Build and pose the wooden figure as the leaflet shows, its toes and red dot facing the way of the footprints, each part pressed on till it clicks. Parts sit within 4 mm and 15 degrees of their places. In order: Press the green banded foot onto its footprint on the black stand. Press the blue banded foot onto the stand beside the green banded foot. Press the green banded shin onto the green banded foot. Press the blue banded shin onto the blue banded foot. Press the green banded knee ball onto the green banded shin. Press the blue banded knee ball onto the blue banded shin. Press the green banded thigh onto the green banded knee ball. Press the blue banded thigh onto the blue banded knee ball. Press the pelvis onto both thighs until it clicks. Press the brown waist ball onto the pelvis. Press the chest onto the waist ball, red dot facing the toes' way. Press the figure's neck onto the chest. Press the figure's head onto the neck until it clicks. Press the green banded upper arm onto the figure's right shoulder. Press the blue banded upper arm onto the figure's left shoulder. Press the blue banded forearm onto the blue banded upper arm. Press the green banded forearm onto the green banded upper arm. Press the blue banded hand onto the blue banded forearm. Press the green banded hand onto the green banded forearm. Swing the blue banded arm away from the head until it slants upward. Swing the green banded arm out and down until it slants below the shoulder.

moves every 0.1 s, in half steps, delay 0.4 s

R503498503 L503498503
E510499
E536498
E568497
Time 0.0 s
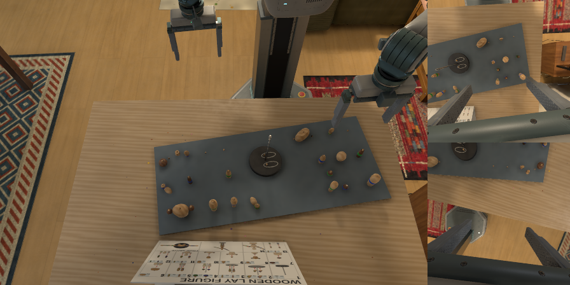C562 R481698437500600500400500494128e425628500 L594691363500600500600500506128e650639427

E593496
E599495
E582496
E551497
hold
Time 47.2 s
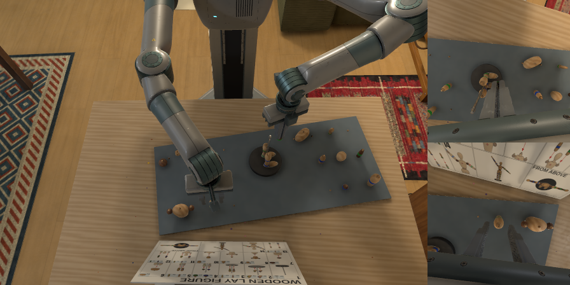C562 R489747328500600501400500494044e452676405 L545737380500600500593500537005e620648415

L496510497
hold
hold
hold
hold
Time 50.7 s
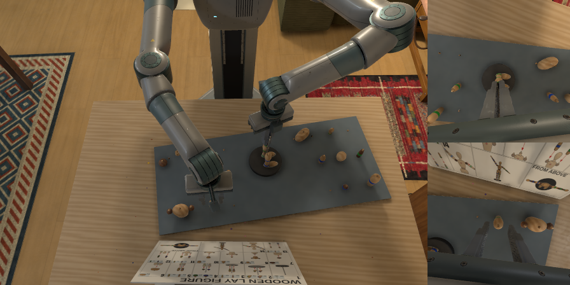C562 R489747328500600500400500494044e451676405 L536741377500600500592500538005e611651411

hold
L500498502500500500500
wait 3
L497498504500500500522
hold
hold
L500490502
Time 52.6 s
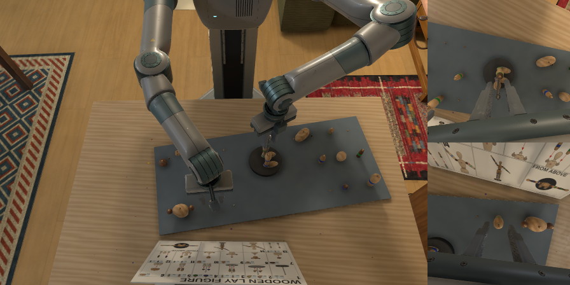C562 R489747328500600500400500494044e451676405 L537735373500600500589500546027e611649411

L597490440498452500500e529502512
L608498444498452500500
L618506447500454498500
L621516453500454498500
L623528458500454498500
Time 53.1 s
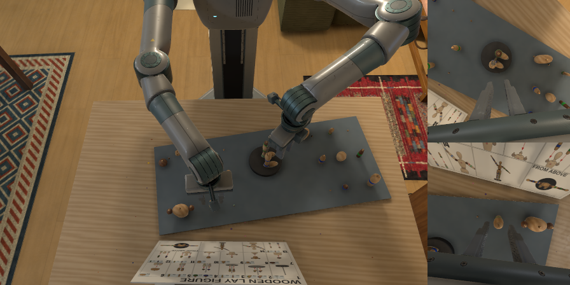C562 R489747328500600500400500494044e451676405 L549731360499600500569500572027e614648413

L621540465498454500500
L617550471498456500500e535536511
L612562478498454498500e531538510
L603572483498454498500e525542507
L590576490498454498500e522548505
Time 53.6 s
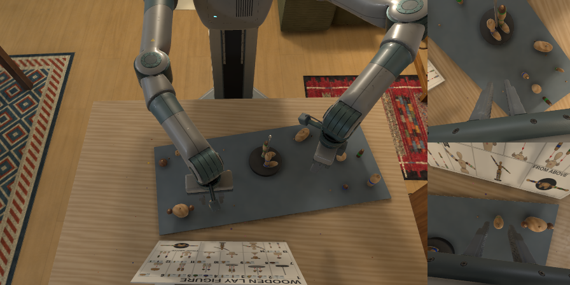C562 R489747328500600500400500494044e451676405 L574734349499600501540499592027e624651417

L575578496500458500500e516550502
L555568499500466500500e508544499
L534558500498478500500e501536494
L518538502498488498500
L506520503
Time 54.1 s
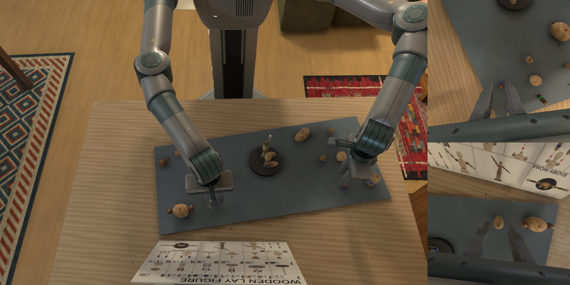C562 R489747328500600500400500494044e451676405 L597749345500600500508500600027e632659420

hold
hold
hold
hold
hold
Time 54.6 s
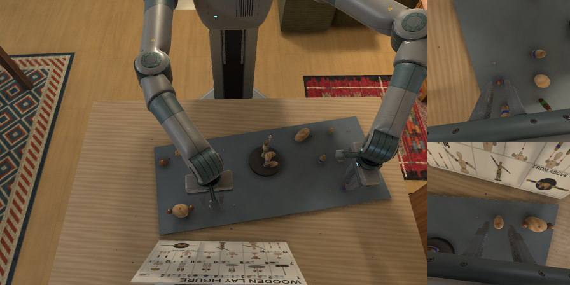C562 R489747328500600500400500494044e451676405 L603759344500600500494500600027e634665420

hold
L497496504
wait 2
L498508502
L498520502
L497528504
L497528504
L497520504
L498512502
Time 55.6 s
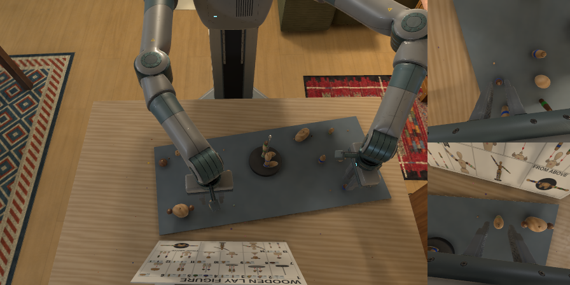C562 R489747328500600500400500494044e451676405 L603760344500600500495500600027e634665420

hold
hold
hold
L499496504500500500474
hold
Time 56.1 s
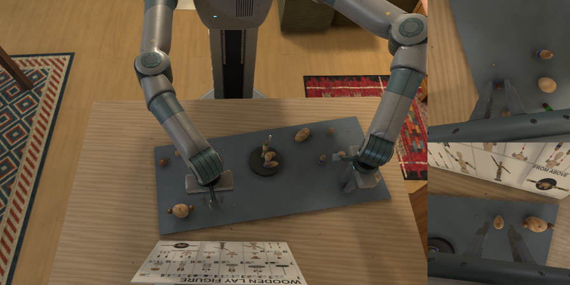C562 R489747328500600500400500494044e451676405 L603765344500600500495500600027e633668419

hold
hold
L498498502
hold
hold
hold
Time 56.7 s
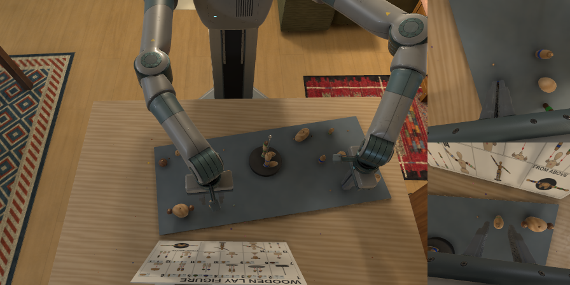C562 R489747328500600500400500494044e451676405 L603765344500600500495500600004e633668420

L497488504
L497478504
L494468503500496500500
L487466504500490500500
L475464509500480500500
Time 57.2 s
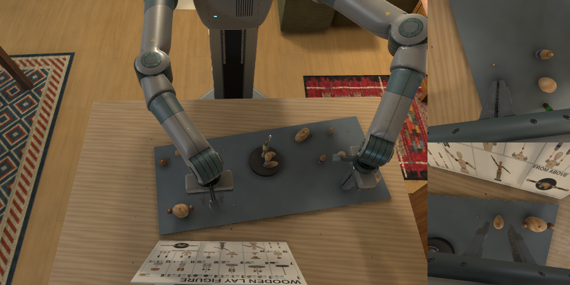C562 R489747328500600500400500494044e451676405 L603765344500600500495500600005e633668419

L462464511500470500500
L446464515500460500500
L433462518500456500500
L419458520500454500500
L410456525500452500500e462466481
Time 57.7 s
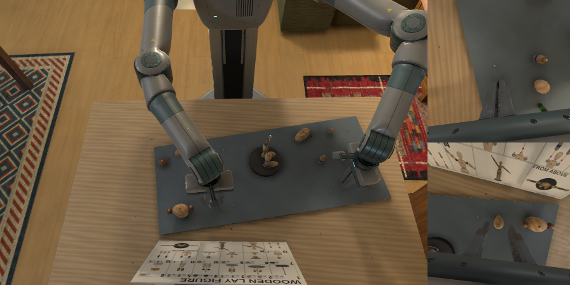C562 R489747328500600500400500494044e451676405 L601759345500600500487500599005e633665420

L402454528500452500500e456460480
L397454531500452500500e452460480
L393454532500452500500e448462479
L392454536500452500500e446464479
L392456536500452502500e444462481
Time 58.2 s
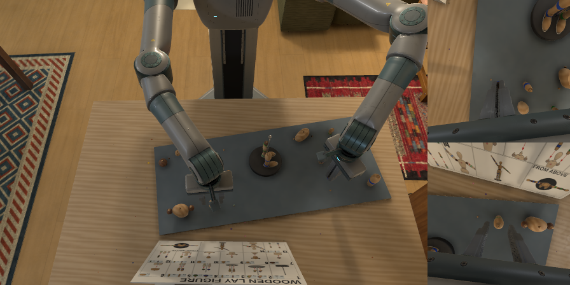C562 R489747328500600500400500494044e451676405 L586751348500600500456500590005e630659418

L394458539500452502500e444464483
L400462539502452502500
L406464540502452500500
L414470537502452500500
L423474536500452500500
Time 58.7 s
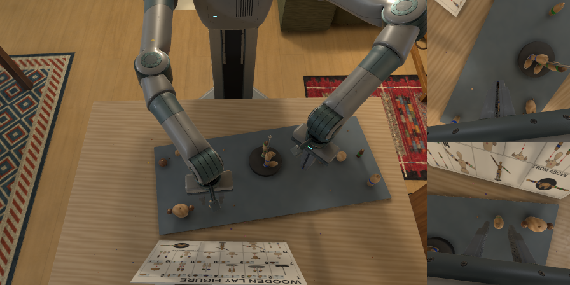C562 R489747328500600500400500494044e451676405 L563742355500600499428500569005e620649415

L435482532500452500500
L446488529500454500500
L459494523500460500500
L469500518500468500500
L482506514500478500500
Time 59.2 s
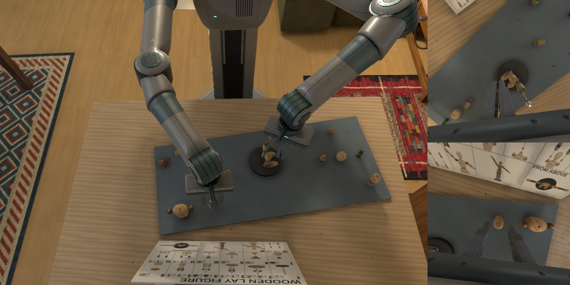C562 R489747328500600500400500494044e451676405 L545736362500600500408500540005e610642413

L491512509
L495510505
L497506504500498500500
hold
hold
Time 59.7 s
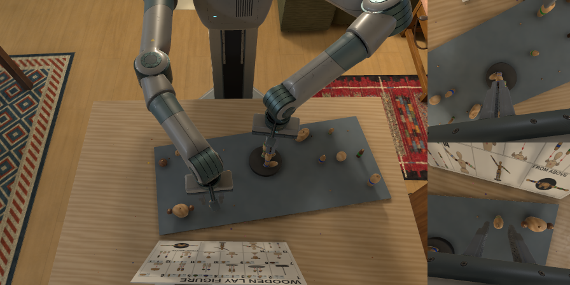C562 R489747328500600500400500494044e451676405 L538736366500600500401500516005e604638412

hold
hold
hold
L502498502
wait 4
R499516504 L498500502
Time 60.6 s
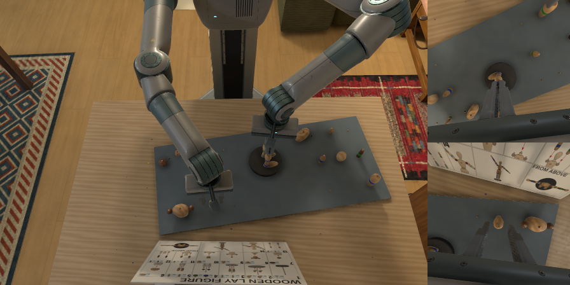C562 R489747328500600500400500494044e451676405 L537737366500600500401500514005e603639412

R499534504 L498504502
R499548506 L498508502
R497550504 L500512502
R499542504 L500514502
R499534506 L500514502
R499520506 L500516502
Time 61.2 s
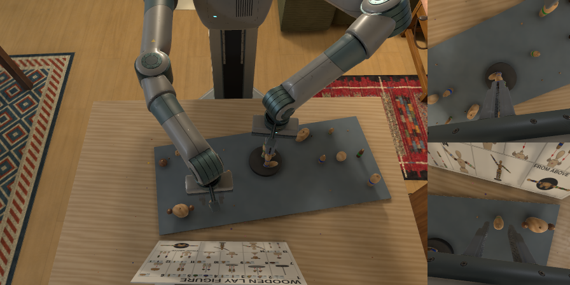C562 R489750328500600500400500494044e452677405 L538737366500600500401500514005e603639412

R499514506498500500460 L500516502e491510493
R497506504500502500460 L499520504
R497502504500502500468 L500524502
L500524502
hold
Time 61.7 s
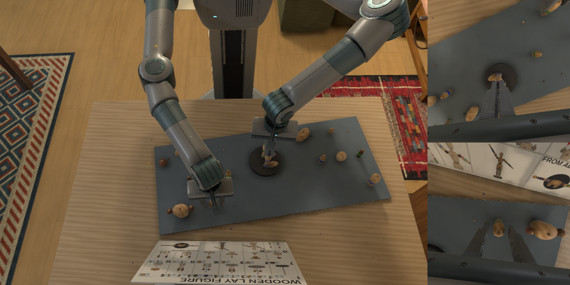C562 R489758328500600500400500494044e453682406 L538740366500600500401500514005e603641411

L499508504
L499496504
L499494504
hold
hold
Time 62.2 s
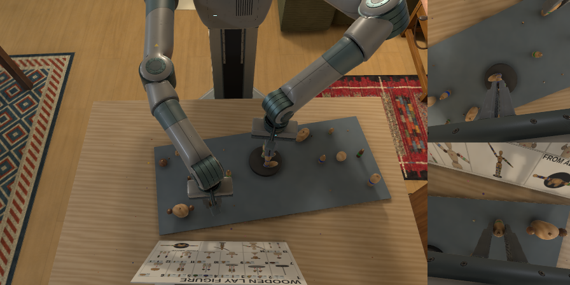C562 R489759329500600500400500495025e453683406 L537741366500600500401500514005e602641411

hold
R497502504
hold
hold
L500498502
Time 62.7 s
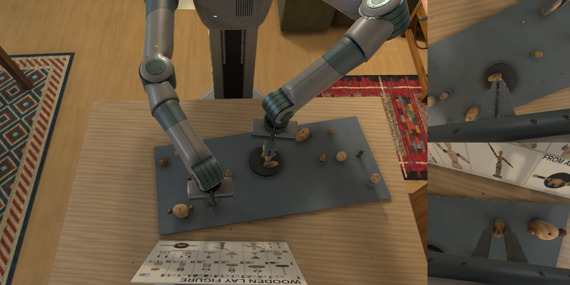C562 R489759329500600501400500495025e453683406 L538741366500600500401500514005e603640411

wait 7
L498498502500500500521
hold
hold
hold
R497500504 L500496502
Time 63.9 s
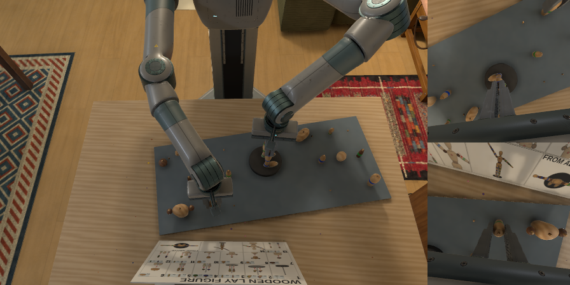C562 R489759329500600500400500495025e453683406 L538741366500600500401500514005e603641411

R497492504 L502486502
R499482504 L504474499
R501472508 L513468492500498500500
R504464515 L528468484500496500518
R512462528 L552474474500494500500
R521458543 L575480467500492500500
